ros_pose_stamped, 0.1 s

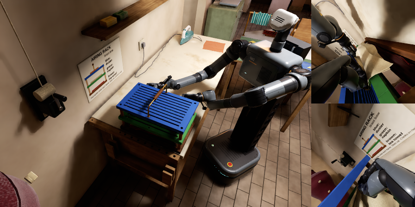R 743 -315 1016, 73 69 0, 68 -72 14, 0, tips 16 36 123, 23 47 124, 6 47 125, -13 48 121. L 608 -119 996, 92 38 0, -38 92 6, 0, tips 16 -38 124, 24 -51 125, 6 -49 124, -14 -43 56. Base. Camera 1178 603 1885, -34 -64 -69, -88 47 0
right_pose: {position: {x: 0.7433, y: -0.3147, z: 1.0160}, orientation: {x: -0.637, y: -0.307, z: -0.674, w: 0.215}}
right_gripper: {position: 0.0000}
right_thumb: {thumb_x: 0.0156, thumb_y: 0.0363, thumb_z: 0.1226}
right_index: {index_x: 0.0235, index_y: 0.0468, index_z: 0.1237}
right_middle: {middle_x: 0.0056, middle_y: 0.0472, middle_z: 0.1247}
right_ring: {ring_x: -0.0126, ring_y: 0.0476, ring_z: 0.1212}
left_pose: {position: {x: 0.6079, y: -0.1194, z: 0.9962}, orientation: {x: -0.119, y: 0.698, z: 0.157, w: 0.689}}
left_gripper: {position: 0.0000}
left_thumb: {thumb_x: 0.0160, thumb_y: -0.0383, thumb_z: 0.1238}
left_index: {index_x: 0.0238, index_y: -0.0505, index_z: 0.1250}
left_middle: {middle_x: 0.0056, middle_y: -0.0495, middle_z: 0.1244}
left_ring: {ring_x: -0.0136, ring_y: -0.0433, ring_z: 0.0561}
base: {forward: 0.0000, left: 0.0000, turn_left: 0.000}

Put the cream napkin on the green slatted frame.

right_pose: {position: {x: 0.7476, y: -0.3114, z: 1.0157}, orientation: {x: -0.637, y: -0.307, z: -0.673, w: 0.215}}
right_gripper: {position: 0.0003}
right_thumb: {thumb_x: 0.0206, thumb_y: 0.0622, thumb_z: 0.1117}
right_index: {index_x: 0.0224, index_y: 0.0314, index_z: 0.1165}
right_middle: {middle_x: 0.0056, middle_y: 0.0386, middle_z: 0.1198}
right_ring: {ring_x: -0.0131, ring_y: 0.0480, ring_z: 0.1212}
left_pose: {position: {x: 0.6130, y: -0.1165, z: 0.9960}, orientation: {x: -0.119, y: 0.698, z: 0.157, w: 0.689}}
left_thumb: {thumb_x: 0.0204, thumb_y: -0.0677, thumb_z: 0.1103}
left_index: {index_x: 0.0228, index_y: -0.0344, index_z: 0.1178}
left_middle: {middle_x: 0.0056, middle_y: -0.0362, middle_z: 0.1163}
left_ring: {ring_x: -0.0134, ring_y: -0.0434, ring_z: 0.0561}
